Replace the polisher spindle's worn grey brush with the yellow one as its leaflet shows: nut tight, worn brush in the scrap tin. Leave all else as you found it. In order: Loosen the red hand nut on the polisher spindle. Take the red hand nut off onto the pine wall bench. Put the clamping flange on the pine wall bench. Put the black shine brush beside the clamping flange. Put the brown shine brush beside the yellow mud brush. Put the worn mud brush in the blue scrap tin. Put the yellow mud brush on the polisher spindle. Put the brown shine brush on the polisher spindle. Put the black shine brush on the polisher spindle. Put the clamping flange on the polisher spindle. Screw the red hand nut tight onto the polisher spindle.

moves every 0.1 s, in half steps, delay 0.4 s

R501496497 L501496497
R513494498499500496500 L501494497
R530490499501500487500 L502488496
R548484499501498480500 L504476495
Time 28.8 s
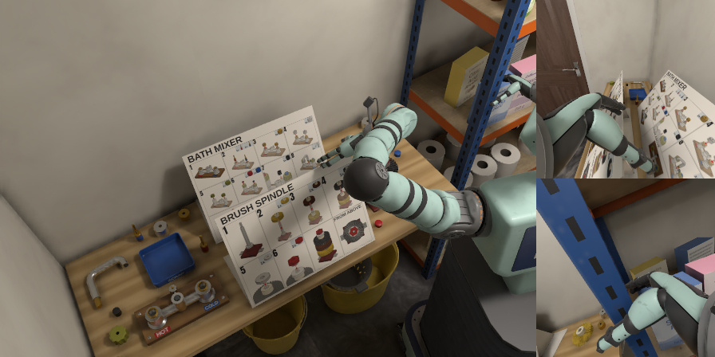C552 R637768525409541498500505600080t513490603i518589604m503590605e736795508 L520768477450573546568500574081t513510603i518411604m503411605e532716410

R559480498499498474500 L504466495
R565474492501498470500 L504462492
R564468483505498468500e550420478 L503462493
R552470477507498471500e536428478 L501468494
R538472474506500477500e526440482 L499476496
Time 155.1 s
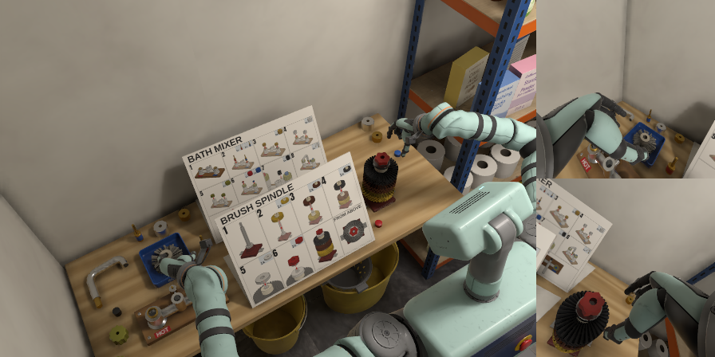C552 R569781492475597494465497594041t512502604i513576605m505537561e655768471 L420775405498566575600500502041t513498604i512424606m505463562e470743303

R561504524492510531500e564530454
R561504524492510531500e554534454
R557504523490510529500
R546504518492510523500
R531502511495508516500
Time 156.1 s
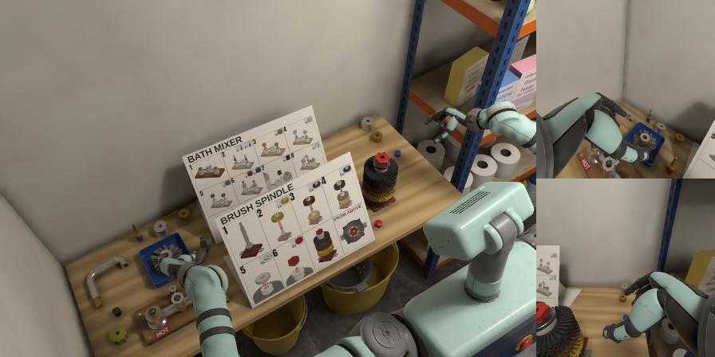C552 R596783504429569489485500599040t513503604i513575605m505537562e688782450 L420775405498566575600500502041t513498604i512424606m505463562e470743303

hold
hold
hold
hold
hold
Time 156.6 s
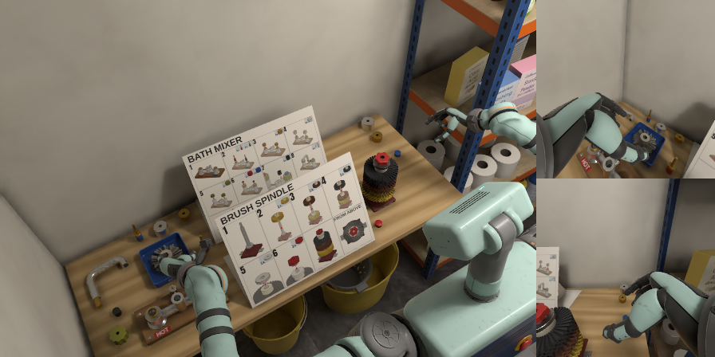C552 R596783504428569490485499599040t513503604i513575605m505537562e689783449 L420775405498566575600500502041t513498604i512424606m505463562e470743303

hold
hold
hold
hold
hold
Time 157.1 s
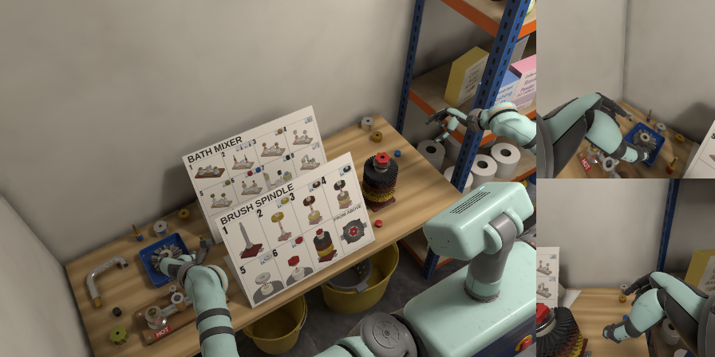C552 R596783504428569490485499599040t513503604i513575605m505537562e689783449 L420775405498566575600500502041t513498604i512424606m505463562e470743303

done
